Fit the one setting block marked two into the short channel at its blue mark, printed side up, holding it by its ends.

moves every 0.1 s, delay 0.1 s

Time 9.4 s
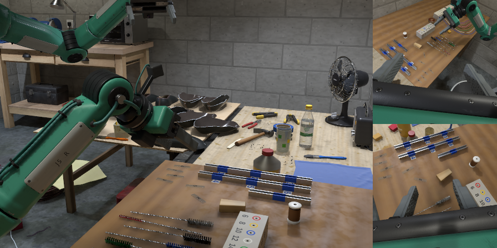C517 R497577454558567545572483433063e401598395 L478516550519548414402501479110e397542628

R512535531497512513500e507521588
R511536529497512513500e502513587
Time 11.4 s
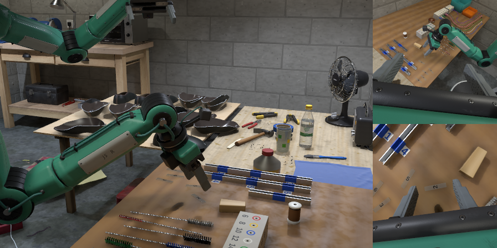C517 R507607474542588524550500414063e402602451 L478516550519547414402501479110e397542628

R503517503500498499500
R503520503500498499500
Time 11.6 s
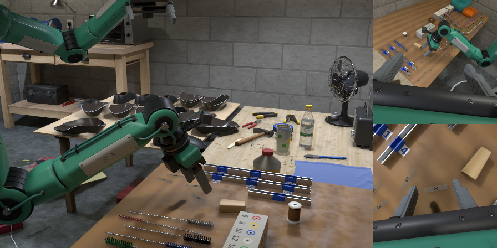C517 R508610475542588525552500414063e401602451 L478516550519547414402501479110e397542628

R501516501
R499511500
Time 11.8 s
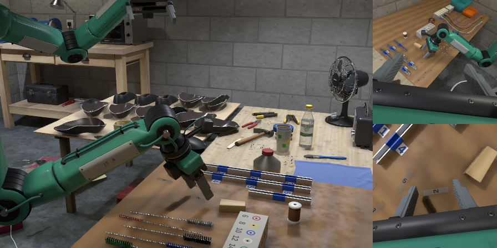C517 R508614476541587525553500415063e400603451 L478516550519547414402501479110e397542628

R499507499
R499504499
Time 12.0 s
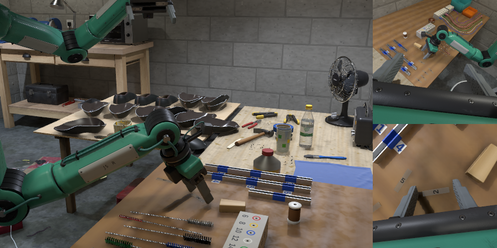C517 R508616476542587525553500415063e399603451 L478516550519547414402501479110e397542628

R500501499
hold
hold
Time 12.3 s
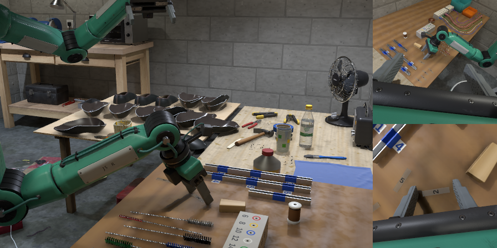C517 R508616476542587526553500415063e399603451 L478516550519547414402501479110e397542628

R500501499500500500479
hold
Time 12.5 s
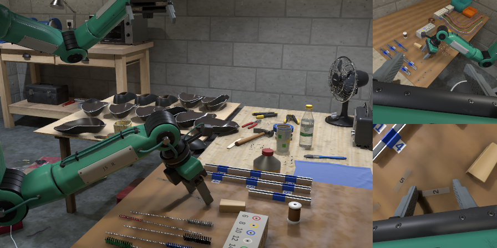C517 R508616476541587526553500415063e399603451 L478516550519547414402501479110e397542628

hold
hold
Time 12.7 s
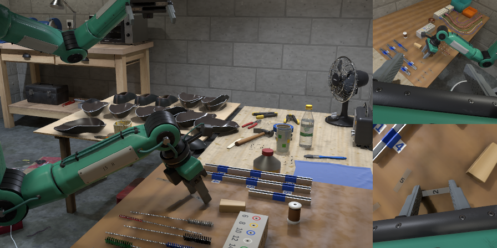C517 R508616476541587526553500415049e399603451 L478516551519547414402501479110e397542628

hold
hold
R500499499500500500490
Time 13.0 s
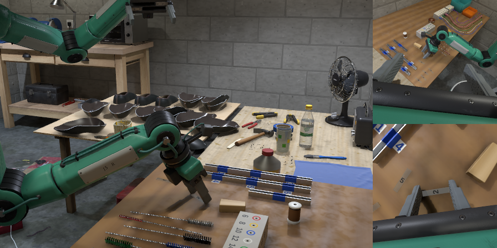C517 R508616476541587526553500415049e399603451 L478516551519547414402501479110e397542628

R500494499
R500487499e508498498
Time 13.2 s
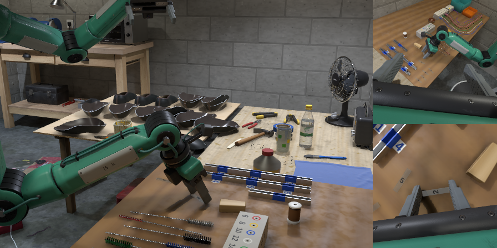C517 R508616476541587526553500415049e400603451 L478516550519547414402501479110e397542628

R501480499
R501481499
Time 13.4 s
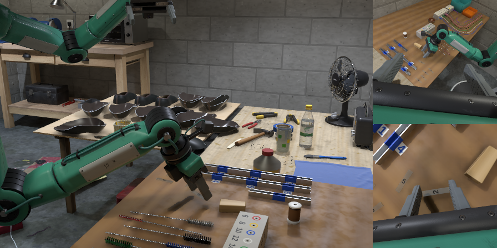C517 R508612476541587526553500415049e401602450 L478516550519547414402501479110e397542628

hold
hold
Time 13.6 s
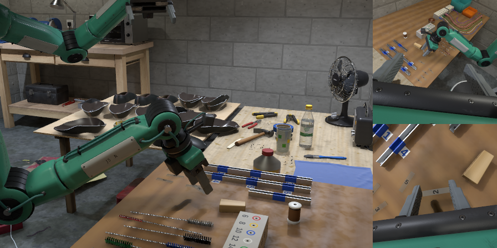C517 R509609476541587526553500415049e403602451 L478516550519547414402501479110e397542628

R500499499
R500499499
R504496499501498500500
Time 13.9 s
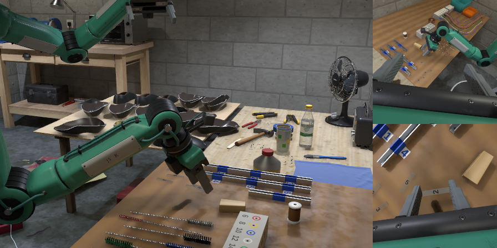C517 R509609476541587526553500415049e403602451 L478516550519547414402501479110e397542628

R513490499502494499500
R525486499503489498500
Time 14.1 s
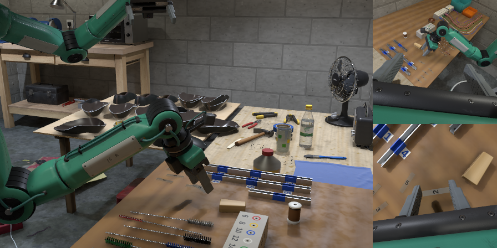C517 R510608476541587527554501416049e406601450 L478516550519547414402501479110e397542628

R536485498504485497500
R543487498505483496500e546485484
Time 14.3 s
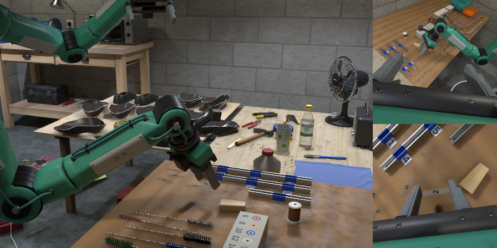C517 R516605476540586533562501422049e414599448 L478516551519547414402501479110e397542628

R544490498505482496500e546482482
R544493497505482496500
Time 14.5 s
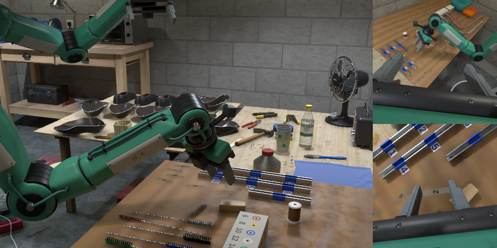C517 R526603475537584541572502431049e424595444 L478516550519547414402501479110e397542628

R545497497506482496500
R544502498506483496500
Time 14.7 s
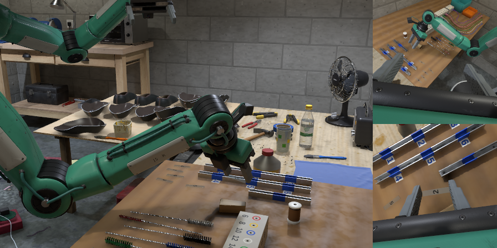C517 R536602475533581548581502441049e433590441 L478516550519547414402501479110e397542628

R544507498505483495500
R536510498504486496500
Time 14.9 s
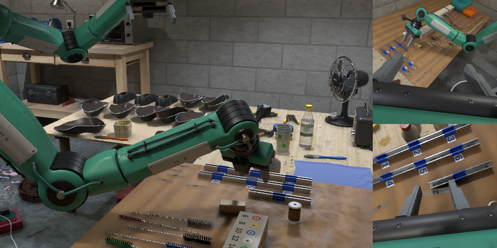C517 R545603475528578556588502452049e442583438 L478516550519547414402501479110e397542628

R525511497503491497500
R514509498501496498500
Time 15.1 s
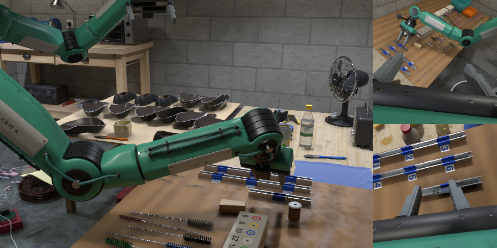C517 R553606474525576560592501461049e448578437 L478516550519548414402501479110e397542628

R505504499
hold
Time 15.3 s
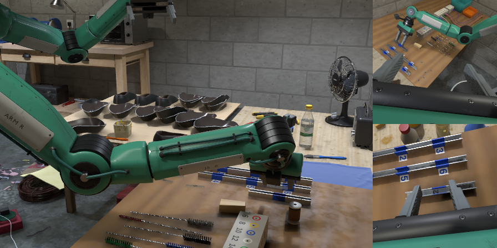C517 R556608474524575561593500463049e449577437 L478516550519548414402501479110e397542628

R499499500500500500500
hold
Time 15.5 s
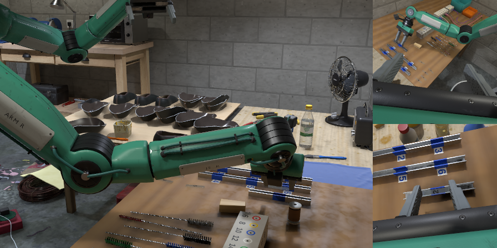C517 R556608473524575561593500463049e449577437 L478516550519547414402501479110e397542628

hold
hold
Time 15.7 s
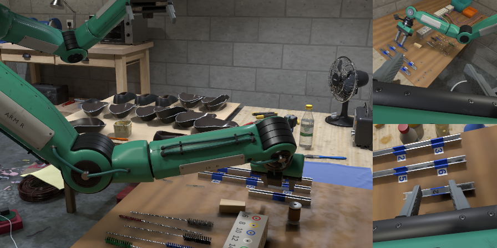C517 R556608474524575561593500463049e450577437 L478516550519547414402501479110e397542628

hold
R501504501
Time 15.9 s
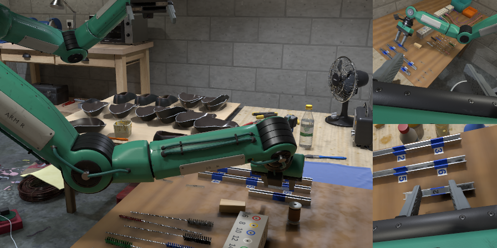C517 R556608474524575561593500463049e450577437 L478516550519547414402501479110e397542628

R503509502
R502509502
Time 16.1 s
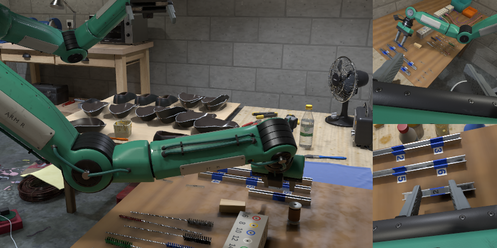C517 R557610474524575561593500463049e450576437 L478516550519547414402501479110e397542628

R501506501
R499503500
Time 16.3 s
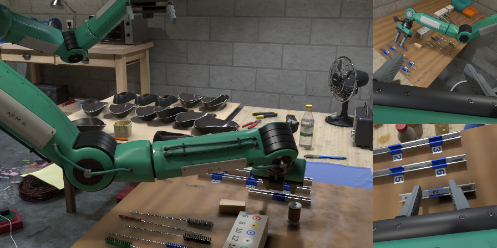C517 R557611474524575561593500463049e451576437 L478516550519547414402501479110e397542628

hold
hold
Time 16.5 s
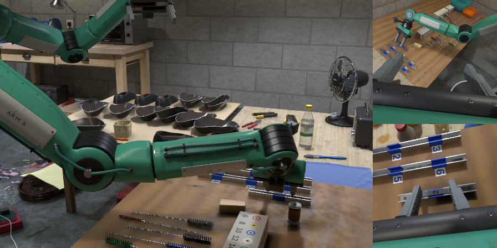C517 R557612474524575561593500463049e450576437 L478516550519547414402501479110e397542628

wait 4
R499498500
hold
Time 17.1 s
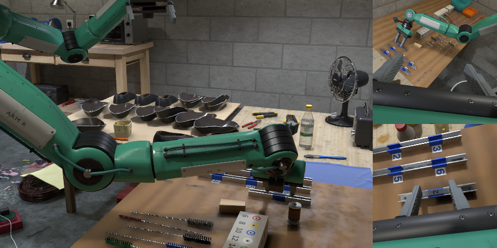C517 R557612475524575561593500463049e450576437 L478516550519547414402501479110e397542628

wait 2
R498500500
R498501500
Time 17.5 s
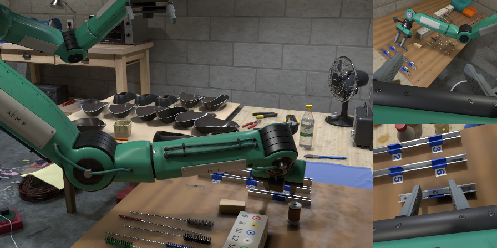C517 R557612475524575561593500463049e450576437 L478516550519547414402501479110e397542628

R499502500
hold
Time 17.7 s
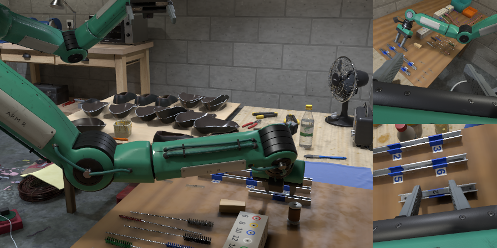C517 R557612475524575561593500463049e450576437 L478516550519547414402501479110e397542628

R499500499
R498500498
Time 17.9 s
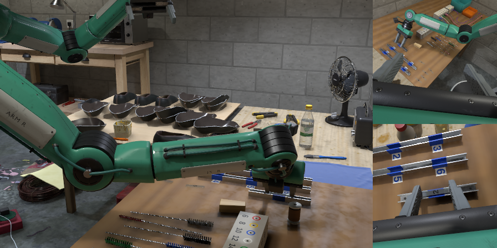C517 R557612475524575561593500463049e450576437 L478516550519547414402501479110e397542628

hold
R499501499
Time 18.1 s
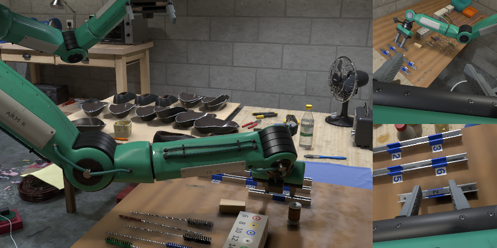C517 R557613475524575561593500463049e450576437 L478516550519547414402501479110e397542628

R499502500
R499501500
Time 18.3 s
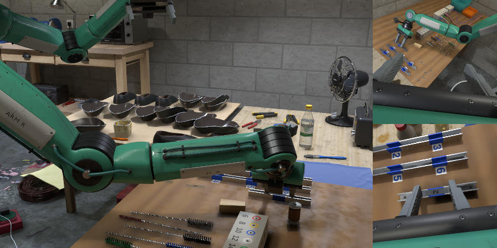C517 R557613474524575561593500463049e450576437 L478516550519547414402501479110e397542628

R499500500
hold
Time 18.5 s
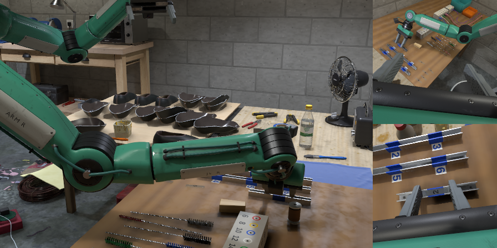C517 R557613474524575561593500463049e450576437 L478516550519547414402501479110e397542628

R499500500
hold
R499500500500500500514
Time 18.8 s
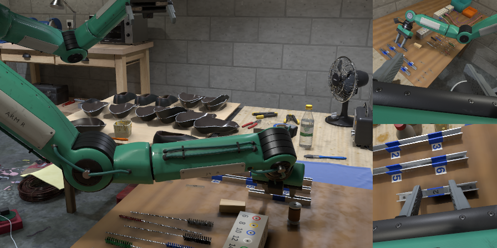C517 R557613474524575561593500463049e450576437 L478516550519547414402501479110e397542628

hold
hold
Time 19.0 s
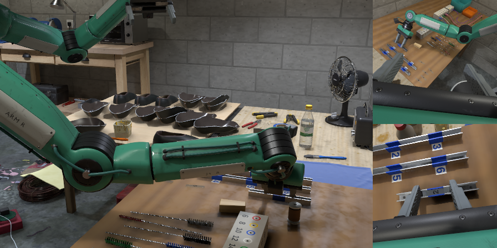C517 R557614474525575561593500463063e450576437 L478516550519547414402501479110e397542628

hold
R500499500
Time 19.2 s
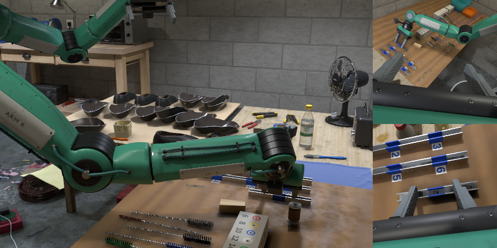C517 R557614474525575561593500463062e450576437 L478516550519547414402501479110e397542628

R500494500
R500487500
R499476499498500501500
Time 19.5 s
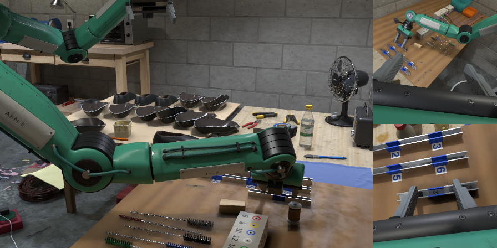C517 R557612474525575561593500463063e450576437 L478516550519547414402501479110e397542628

R497466497496500502500
R497456494494500502500
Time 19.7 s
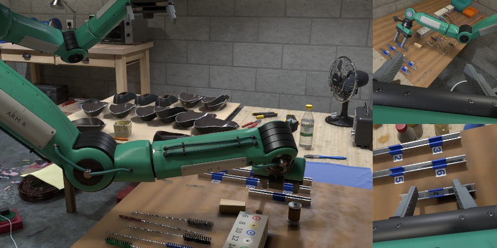C517 R557607474524577559593500463063e451575437 L478516550519547414402501479110e397542628

R497451493493499503500
R497456492493499503500
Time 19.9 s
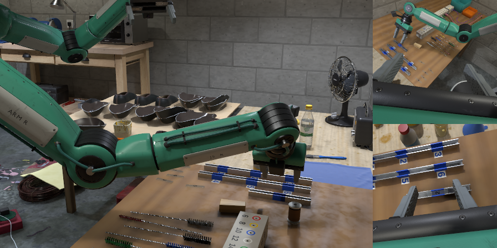C517 R556597473522580556593500463063e453573437 L478516550519547414402501479110e397542628

R497469493495500502500
R498484495497500501500
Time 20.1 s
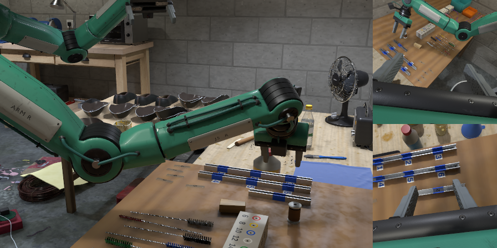C517 R556589472520583552593500463063e455570437 L478516550519547414402501479110e397542628

R499494498
R499498500
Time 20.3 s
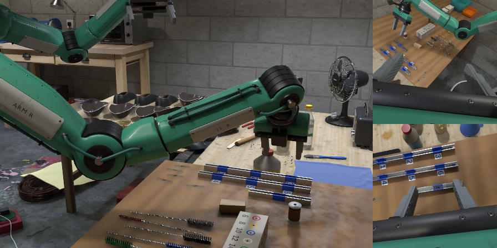C517 R555587471520584550593500463063e456570437 L478516550519547414402501479110e397542628

hold
hold
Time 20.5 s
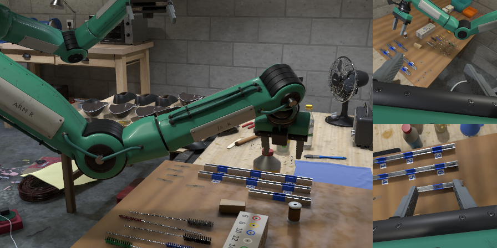C517 R555586471520584550593500463063e456569437 L478516550519547414402501479110e397542628

hold
hold
